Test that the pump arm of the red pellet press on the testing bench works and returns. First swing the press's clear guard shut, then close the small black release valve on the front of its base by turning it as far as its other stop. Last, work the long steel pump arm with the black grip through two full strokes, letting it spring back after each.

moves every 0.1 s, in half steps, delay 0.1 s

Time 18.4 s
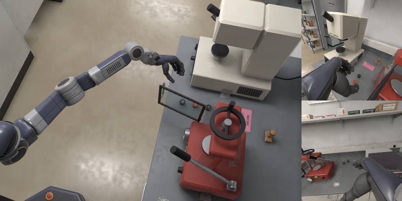C562 R446730256543573554584489448096t515488623i521606624m504606625r487607622l472604602e406725171 L535778424548573452428502431040t515480625i521426625m504426626r488425622l473423610e424756391

L505524482495492497500e494518500
L499508490
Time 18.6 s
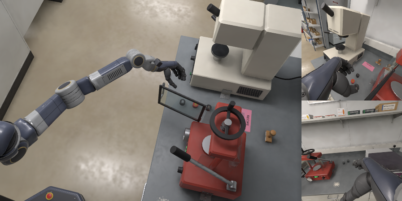C562 R445730256543573554584489448096t515488623i521606624m504606625r487607622l472604602e406725171 L537783421551571452431500427040t515480625i521426625m504426626r488425622l473423610e423760391

hold
hold
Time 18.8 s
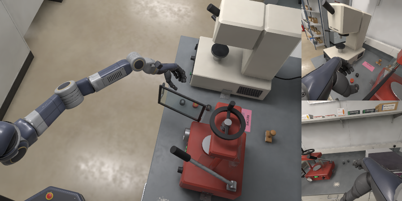C562 R445730256543573554584489448096t515488623i521606624m504606625r487607622l472604602e406725171 L537784420552571452432500426040t515480625i521426625m504426626r488425622l473423610e422761391

hold
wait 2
L497496497
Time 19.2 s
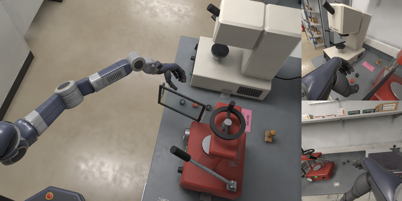C562 R445730256543573554584489448096t515488623i521606624m504606625r487607622l472604602e406725171 L537784420552571452432500426040t515480625i521426625m504426626r488425622l473423610e422761391

L494496495
L495496497
hold
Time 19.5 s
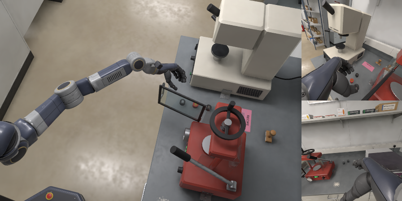C562 R445730256543573554584489448096t515488623i521606624m504606625r487607622l472604602e406725171 L537784419552571452432500426040t515480625i521426625m504426626r488425622l473423610e422761391

hold
L491498486
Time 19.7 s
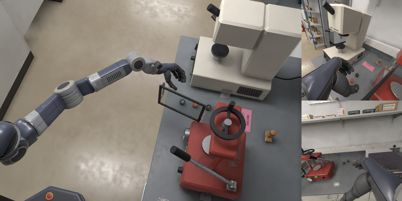C562 R445730256543573554584489448096t515488623i521606624m504606625r487607622l472604602e406725171 L537784419552571452432500426040t515480625i521426625m504426626r488425622l473423610e422761391

L483498472
L471498455500498500500
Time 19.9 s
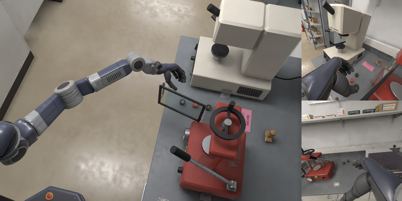C562 R446730256543573554584489448096t515488623i521606624m504606625r487607622l472604602e406725171 L536784418552571452432500426040t515480625i521426625m504426626r488425622l473423610e421762392

L461498437
L461498422500498500500
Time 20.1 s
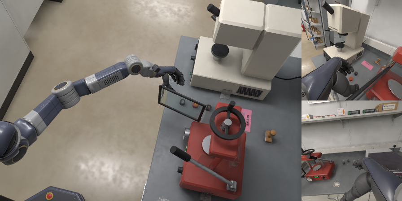C562 R446730256543573554585489448096t515488623i521606624m504606625r487607622l472604602e406725171 L534784414553571453433500426039t515480625i521426625m504426626r488425622l473423610e416765393

L465498415e458526507
L474498410500498500500e473520502
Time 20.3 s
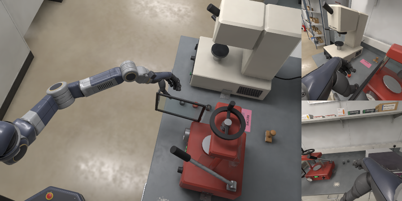C562 R445730256543573554585489448096t515488623i521606624m504606625r487607622l472604602e406725171 L530784406553571453434500425039t515480625i521426625m504426626r488425622l473423610e410769394

L484498409t500501499e488518495
L499498408498498501500e507514489
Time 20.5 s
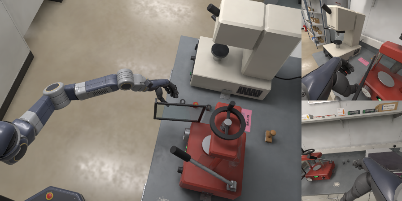C562 R445730256543573554584489448096t515488623i521606624m504606625r487607622l472604602e406725171 L527784397554571454435501424039t515480625i521426625m504426626r488425622l473423610e406771395

L509500409t500502500e521508487
L521498412500498500500t500503500e535504483
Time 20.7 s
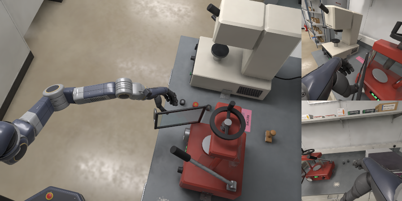C562 R445730256543573554584489448096t515488623i521606624m504606625r487607622l472604602e406725171 L527784387554571454435500424038t515479624i521426625m504426626r488425622l473423610e407773394

L530498415e546500479
L542498420500498500500e557494474
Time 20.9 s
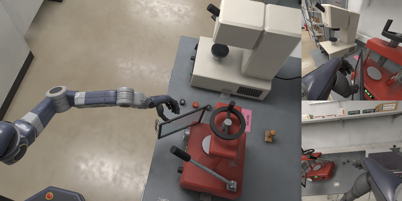C562 R445730256543573554584489448096t515488623i521606624m504606625r487607622l472604602e406725171 L529784378554571455436500423040t515480624i521426625m504426626r488425622l473423610e410774392

L548498426500496500500t500501501e562490470
L553496435e563484468
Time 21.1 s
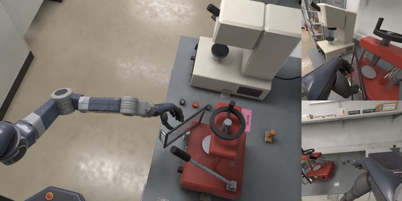C562 R445730256543573554584489448096t515488623i521606624m504606625r487607622l472604602e406725171 L534784369554571455436500423041t515481624i521426625m504426626r488425622l473423610e416773389

L555496447500496500500e561482466
L548496460t500499500e553484467
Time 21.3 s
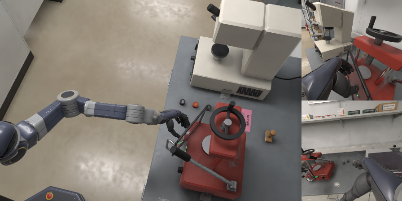C562 R445730256543573554584489448096t515488623i521606624m504606625r487607622l472604602e406725171 L540784362555571456437500422041t515482625i521426625m504426626r488425622l473423610e422772386

L539498471e540486473
L526498483501498497500
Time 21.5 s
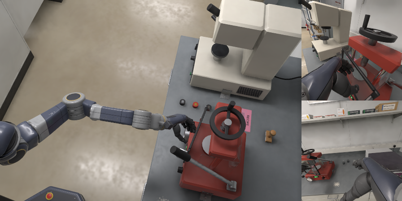C562 R445730256543573554584489448096t515488623i521606624m504606625r487607622l472604602e406725171 L546784357555571456438500421041t515482625i521426625m504426626r488425622l473423610e428770382

L514498491
L503496497
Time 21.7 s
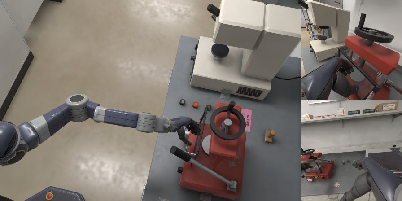C562 R446730256543573554584489448096t515488623i521606624m504606625r487607622l472604602e406725171 L549784355556571457439500421041t515481625i521426625m504426626r488425622l473423610e431769380

hold
hold
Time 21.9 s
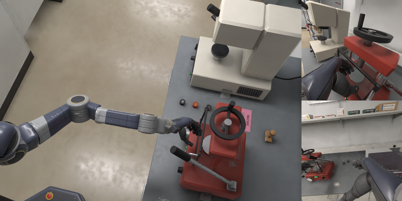C562 R445730256543573554584489448096t515488623i521606624m504606625r487607622l472604602e406724171 L550784355556571457439500421040t515481625i521426625m504426626r488425622l473423610e432769380

L497498499
hold
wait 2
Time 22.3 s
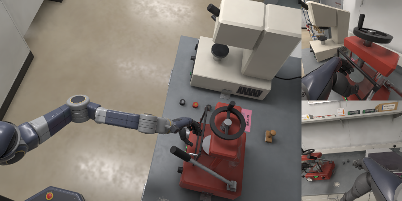C562 R445730256543573554584489448096t515488623i521606624m504606625r487607622l472604602e406724171 L550784355556571457439501421040t515481625i521426625m504426626r488425622l473423610e432769380

L498500501
hold
hold
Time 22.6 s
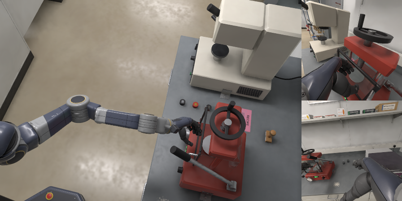C562 R445730256543573554584489448096t515488623i521606624m504606625r487607622l472604602e406725171 L550784355556571457439501421040t515481625i521426625m504426626r488425622l473423610e432769380

hold
L487502500496498501500
L476508503490496503500
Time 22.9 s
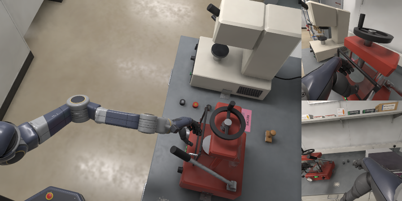C562 R445730256543573554584489448096t515488623i521606624m504606625r487607622l472604602e406725171 L550784355556571457439500421040t515481625i521426625m504426626r488425622l473423610e432769380

L457514509483492505500
L443524513477490507500e461530516
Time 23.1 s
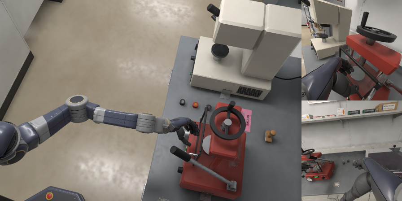C562 R446730256543573554584489448096t515488623i521606624m504606625r487607622l472604602e406725171 L547785356556569455441496419040t515481625i521426625m504426626r488425622l473423610e430770380

L440532508473488508500e458534513
L444536501469486510500
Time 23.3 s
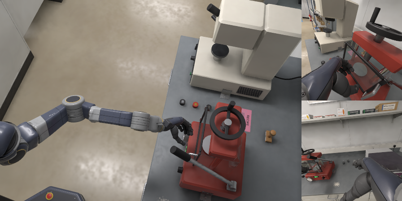C562 R445730256543573554585489448096t515488623i521606624m504606625r487607622l472604602e406725171 L541788357557566451445486418040t515481625i521426625m504426626r488425622l473423610e426774382

L455542491468486510500
L467548481469488510500
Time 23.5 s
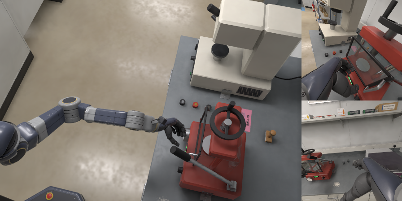C562 R445730256543573554585489448096t515488623i521606624m504606625r487607622l472604602e406725171 L535792357557562446450474417040t515481625i521426625m504426626r488425622l473423610e421778383

L474550477469488510500
L475550474469486510500e485530484
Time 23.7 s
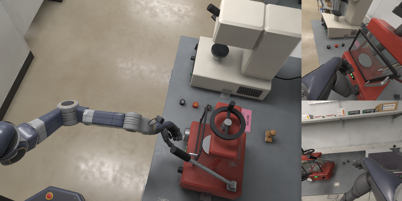C562 R445730256543573554584489448096t515488623i521606624m504606625r487607622l472604602e406725171 L532798354558558442455463419040t515481625i521426625m504426626r488425622l473423610e418783381

L475550474469486510500
L475548474469486510500
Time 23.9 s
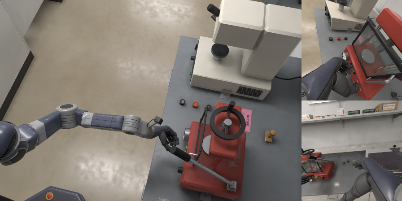C562 R446730256543573554584489448096t515488623i521606624m504606625r487607622l472604602e406725171 L530804351559553439461452421040t515481625i521426625m504426626r488425622l473423610e416787379

L475548474468486510500
L477550474469486510500
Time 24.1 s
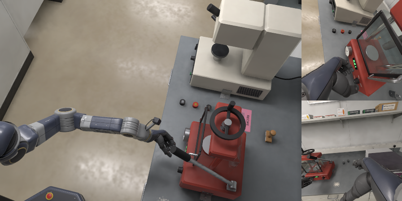C562 R445730256543573554584489448096t515488623i521606624m504606625r487607622l472604602e406725171 L527809349560547436467442426040t515481625i521426625m504426626r488425622l473423610e414790377

L484554476469486510500
L494554475469488510500e493520477
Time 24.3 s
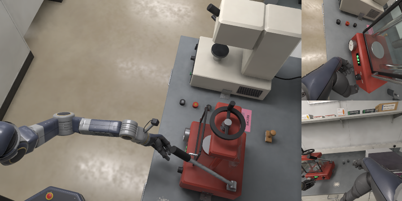C562 R445730256543573554584489448096t515488623i521606624m504606625r487607622l472604602e406725171 L525814346562542434473432432040t515481625i521426625m504426626r488425622l473423610e412794374

L504558474469488510500e504512480
L515558474469486510500
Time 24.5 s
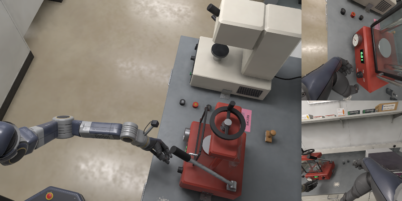C562 R445730256543573554584489448096t515488623i521606624m504606625r487607622l472604602e406725171 L525820343564536432479423439040t515481625i521426625m504426626r488425622l473423610e410797371

L526552475473486508500
L531544478477490507500
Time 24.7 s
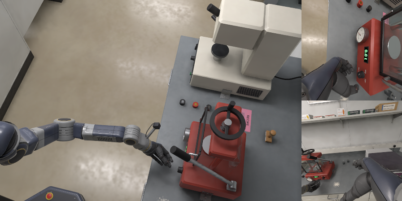C562 R445730256543573554584489448096t515488623i521606624m504606625r487607622l472604602e406725171 L528827340567531432485416447040t515481625i521426625m504426626r488425622l473423610e411798369

L536528482485494505500
L538514486492496502500
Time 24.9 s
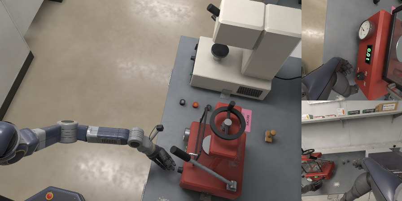C562 R445730256543573554584489448096t515488623i521606624m504606625r487607622l472604602e406725171 L532831338568527432489412454040t515481625i521426625m504426626r488425622l473423610e415798366

L529502491
L517500495
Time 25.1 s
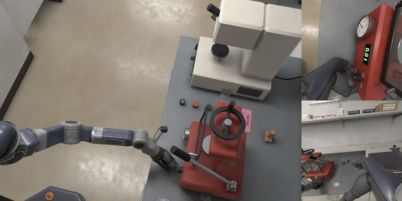C562 R445730256543573554584489448096t515488623i521606624m504606625r487607622l472604602e406724171 L536833337568526432490411456040t515481625i521426625m504426626r488425622l473423610e419796365

L508496498
hold
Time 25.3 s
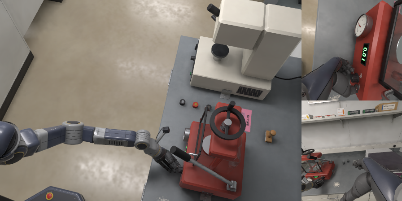C562 R445730256543573554584489448096t515488623i521606624m504606625r487607622l472604602e406724171 L538833336569526432490411456040t515481625i521426625m504426626r488425622l473423610e421795364

hold
hold
Lt500494500i500504500m500506500r500505500l500503500
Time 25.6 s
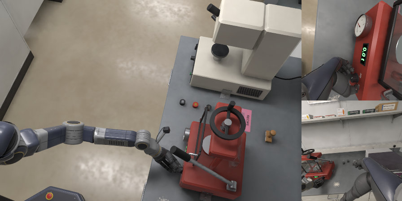C562 R445730256543573554584489448096t515488623i521606624m504606625r487607622l472604602e406724171 L538832336569526432490411455040t515481625i521426625m504426626r488425622l473423610e422795364

hold
Lt500495500i500504500m500506500r500505500l500503500
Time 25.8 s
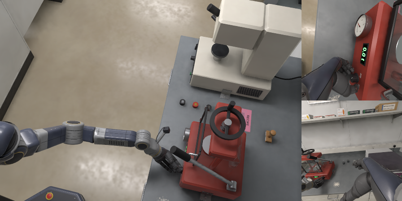C562 R445730256543573554584489448096t515488623i521606624m504606625r487607622l472604602e406724171 L538832336569526432490411455035t515478625i521428625m504429626r488428622l473425610e422795364

Lt500495500i500504500m500506500r500505500l500504500
Lt500495500i500504500m500506500r500505500
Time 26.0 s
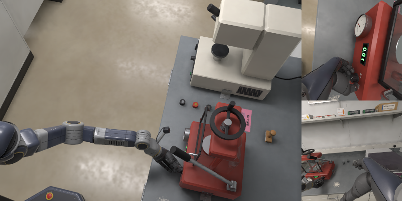C562 R445730256543573554584489448096t515488623i521606624m504606625r487607622l472604602e406724171 L538832336569526432490411455029t515476625i521430625m504432626r488430622l473427610e422795364

Lt500495500i500504500m500506500r500505500l500504500
Lt500495499i500504500m500501499r500505500l500505500
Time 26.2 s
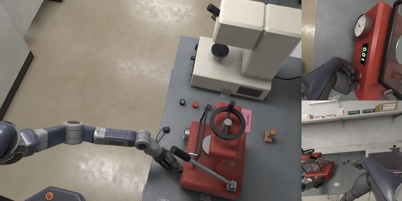C562 R445730256543573554584489448096t515488623i521606624m504606625r487607622l472604602e406724171 L538832336569526432490411455023t515473625i521433625m504436626r488434622l472429610e422795364

Lt500500499i500505500r500505500l500505500
Lt501489497i500504499m500505498r500505500l500508500
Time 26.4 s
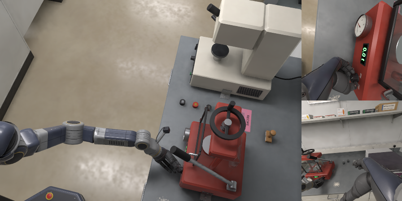C562 R445730256543573554584489448096t515488623i521606624m504606625r487607622l472604602e406724171 L538832336569526432490411455022t515472625i521434626m504436626r488437622l472432610e422795364

Lt502480494i500509497m500508498
L497498499t502479494
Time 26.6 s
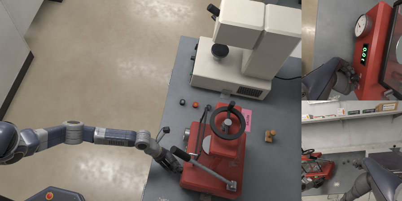C562 R445730256543573554584489448096t515488623i521606624m504606625r487607622l472604602e406724171 L538832336569526432490411455021t515471624i521435625m504437625r488440622l472437610e422795364

hold
L497500499504500499500i499509497m501508497
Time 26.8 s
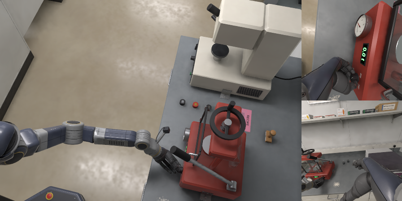C562 R445730256543573554584489448096t515488623i521606624m504606625r487607622l472604602e406724171 L538832336569526432490411455019t515470624i521435625m504436626r488441622l472439610e422795364

L499500498513500496500
L499498498524500495500t502480493i499510497e502496506
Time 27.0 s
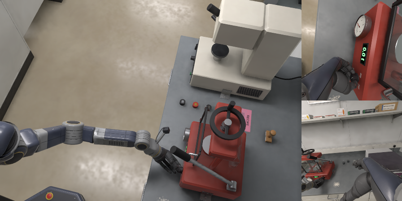C562 R445730256543573554584489448096t515488623i521606624m504606625r487607622l472604602e406724171 L538832336569527433489412453019t515470624i521435625m504437626r488441622l472439610e421795364

L499498496532500494500t502476492i499511497m500509497
L499498496536498493500t502474490i499512496
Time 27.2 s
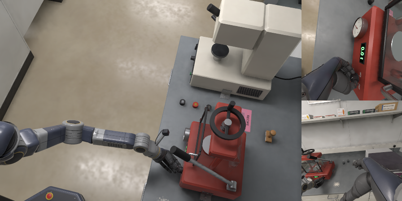C562 R445730256543573554584489448096t515488623i521606624m504606625r487607622l472604602e406725171 L538832336569532436487418445019t516470624i521436625m504437626r488441622l472439610e421795365

L499498496537498491500t502473489i500513495m500510496
L499498496537500491500i500513496
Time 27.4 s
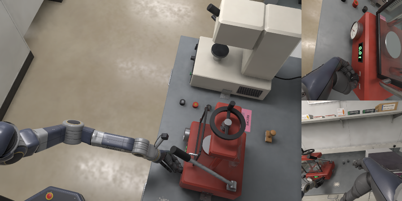C562 R445730256543573554584489448096t515488623i521606624m504606625r487607622l472604602e406725171 L538832336571539441485426434018t516470624i520435625m504437626r488441622l472439610e421795365

L499498496537500493500t502474490
L499500496537500493500e508498491
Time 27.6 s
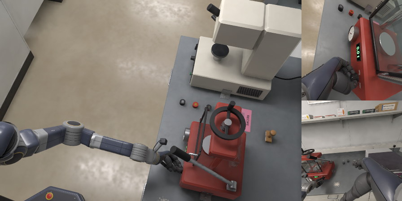C562 R445730256543573554584489448096t515488623i521606624m504606625r487607622l472604602e406725171 L538832336572544446483437425018t516469624i521435625m503437626r488441622l472439610e421796364

L499500496537500493500
L499500496537498493500
